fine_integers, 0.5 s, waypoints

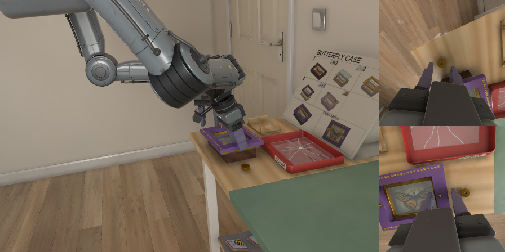R 449 -12 59, 31 0 -95, 2 -100 0, 45. L 433 223 51, 0 0 -100, 81 -58 1, 42. Base. Camera 90 -893 474, 21 91 -35, 96 -26 -9
44868,-1248,5920,31018,290,4865,4515,43258,22283,5101,27889,14377,56,4205,0,0,0

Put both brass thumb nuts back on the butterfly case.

44754,-1299,7446,30912,2039,4274,4213,43259,22279,5104,27888,14378,54,4205,-2,2,0
